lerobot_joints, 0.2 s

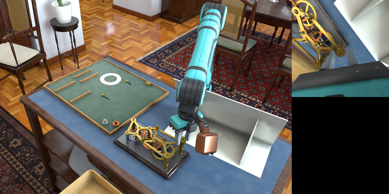R joints -17 13 88 0 78 -46, 764 208 99, 1 -1 -100, -88 47 -1, 35. Base. Camera 1415 454 820, -66 -43 -61, -56 83 3
{"j1.pos": -16.6, "j2.pos": 13.4, "j3.pos": 87.6, "j4.pos": -0.5, "j5.pos": 78.4, "j6.pos": -45.5, "grip.pos": 31, "forward.pos": 0.0, "left.pos": 0.0, "turn_left.pos": 0.0}

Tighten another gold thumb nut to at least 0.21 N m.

{"j1.pos": -16.4, "j2.pos": 13.6, "j3.pos": 87.5, "j4.pos": 0.0, "j5.pos": 78.8, "j6.pos": -74.2, "grip.pos": 31, "forward.pos": 0.0, "left.pos": 0.2, "turn_left.pos": 0.0}
